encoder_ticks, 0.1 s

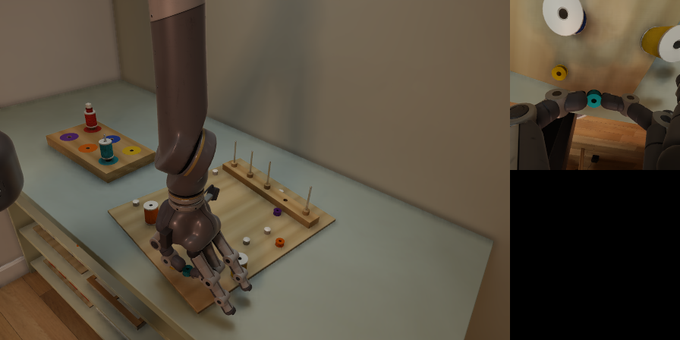R joints 22 49 -14 134 98 13 -47, 338 -204 42, 1 0 -100, 3 -100 0, 15, tips 0 -22 157, 30 112 167, 0 17 159, -30 111 168. Torso joints 897. Base. Camera -55 -521 606, 76 37 -53, 49 -87 8
2296,2609,1887,3567,3166,2192,1508,15,0,-22,157,30,112,167,0,17,159,-30,111,168,897,0,0,2048

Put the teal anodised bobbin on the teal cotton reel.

2255,2542,1854,3594,2935,2203,1741,0,0,-16,155,30,104,172,0,9,156,-30,108,170,897,0,0,2048
